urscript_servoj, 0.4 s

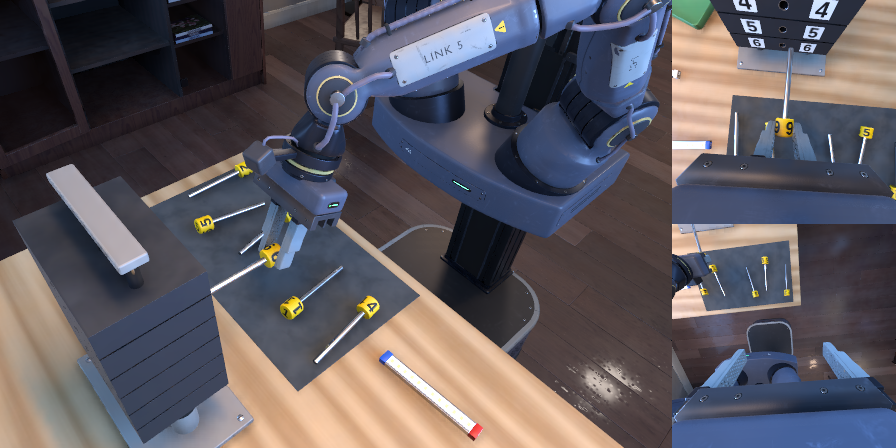R joints -15 15 16 60 -23 114 23, 407 -182 414, 0 0 -100, 0 -100 0, 110. L joints -16 44 6 80 -42 48 43, 616 69 113, 39 0 -92, 1 -100 0, 24. Torso joints 446. Camera 866 430 601, -50 -51 -70, -75 66 6
servoj([-0.2660, 0.2555, 0.2746, 1.0548, -0.4047, 1.9952, 0.3999]) # right
rq_move(0) # right
servoj([-0.2797, 0.7696, 0.1055, 1.3878, -0.7385, 0.8330, 0.7541]) # left
rq_move(200) # left
set_torso([0.446])

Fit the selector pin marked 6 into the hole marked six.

servoj([-0.2691, 0.7805, 0.0994, 1.3915, -0.7435, 0.8117, 0.7518]) # left
rq_move(254) # left
